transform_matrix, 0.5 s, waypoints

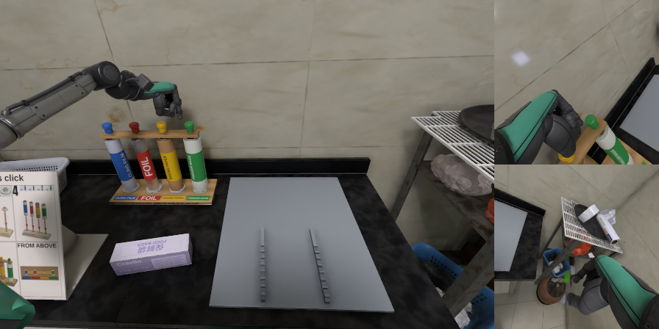R 395 -301 1131, 0 0 -100, 99 -14 0, 11, tips 14 28 124, 15 65 125, 7 44 74, -10 41 66, -22 39 60. L 624 504 1090, 33 -12 -94, -94 5 -33, 0, tips 21 -44 80, 17 -47 124, 6 -44 74, -10 -40 66, -22 -39 60. Base. Head 25 30. Camera 119 38 1360, 74 37 -56, 43 -90 -4
right matrix: 0.141 0.990 0.002 0.395 0.990 -0.141 0.002 -0.301 0.003 0.002 -1.000 1.131; gripper: 0.011; thumb: 0.014 0.028 0.124; index: 0.015 0.065 0.125; middle: 0.007 0.044 0.074; ring: -0.010 0.041 0.066; little: -0.022 0.039 0.060
left matrix: -0.083 -0.942 0.326 0.624 -0.992 0.047 -0.116 0.504 0.094 -0.333 -0.938 1.090; gripper: 0.000; thumb: 0.021 -0.044 0.080; index: 0.017 -0.047 0.124; middle: 0.006 -0.044 0.074; ring: -0.010 -0.040 0.066; little: -0.022 -0.039 0.060
base: 0.000 0.000 0.000
head: 0.441 0.524

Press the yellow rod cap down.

right matrix: 0.141 0.990 0.002 0.395 0.990 -0.141 0.002 -0.301 0.002 0.002 -1.000 1.131; index: 0.015 0.065 0.126; middle: 0.007 0.044 0.073; ring: -0.010 0.041 0.065; little: -0.021 0.039 0.060
left matrix: -0.083 -0.942 0.326 0.599 -0.992 0.047 -0.117 0.563 0.095 -0.333 -0.938 1.081; thumb: 0.021 -0.044 0.081; index: 0.017 -0.046 0.124; middle: 0.006 -0.044 0.075
